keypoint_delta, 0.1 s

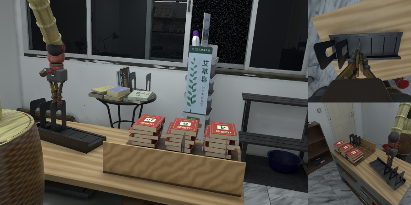R -451 415 1343, 0 100 1, 89 1 -45, 1. Base. Camera 588, 1 27 96, 100 -5 0

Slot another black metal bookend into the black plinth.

R500507500504500499496500503 B500500500
